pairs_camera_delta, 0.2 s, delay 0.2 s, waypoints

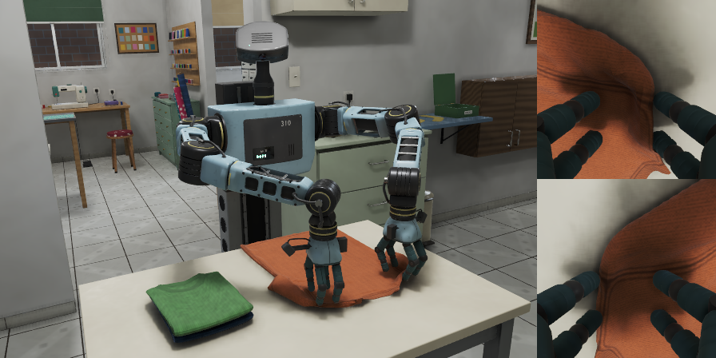R 122 251 991, 4 96 27, -21 -26 94, 41, tips 18 -29 131, 19 29 131, -19 28 131, -19 -29 131. L 321 218 1082, 4 96 27, 62 19 -77, 41, tips 19 29 131, 19 -29 131, -19 -28 131, -19 29 131. Base. Camera 548, -4 -96 -27

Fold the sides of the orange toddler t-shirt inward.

R: position x=+2 y=+1 z=-4 grip=-1 thumb thumb_x=+0 thumb_y=+0 thumb_z=+0 index index_x=+0 index_y=+0 index_z=+0 middle middle_x=+0 middle_y=+0 middle_z=+0 ring ring_x=+0 ring_y=+0 ring_z=+0 | L: position x=+2 y=+0 z=-2 rotation rx=+0.0 ry=+0.2 rz=+0.0 grip=-32 thumb thumb_x=+0 thumb_y=-13 thumb_z=-3 index index_x=+0 index_y=+18 index_z=-5 middle middle_x=+0 middle_y=+18 middle_z=-5 ring ring_x=+0 ring_y=-18 ring_z=-5 | base forward=+0 left=+0 turn_left=+0.0
